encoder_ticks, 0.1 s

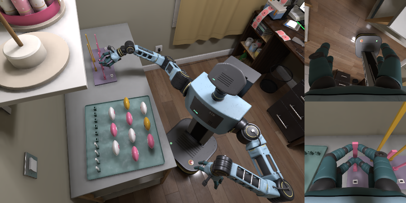R joints 132 136 -93 102 -103 57 -103, 302 -736 188, 80 -43 -43, -47 -88 0, 6, tips 19 -11 131, 19 11 132, -19 5 130, -19 -6 130. L joints 82 65 -59 131 -77 109 -23, 345 222 140, 0 0 -100, 0 -100 0, 112, tips 19 66 131, 19 -66 131, -19 -66 131, -19 66 131. Torso joints 551. Base. Camera 697 119 1157, -38 -35 -86, -72 70 3
3545,3595,987,3203,880,2695,876,6,19,-11,131,19,11,132,-19,5,130,-19,-6,130,2977,2789,1372,3539,1171,3294,1789,112,19,66,131,19,-66,131,-19,-66,131,-19,66,131,551,0,0,2048

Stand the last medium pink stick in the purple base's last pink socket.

3548,3599,979,3198,887,2690,862,0,19,1,126,19,-8,122,-19,-10,123,-19,9,123,2977,2789,1372,3539,1171,3294,1789,112,19,66,131,19,-66,131,-19,-66,131,-19,66,131,551,0,0,2048
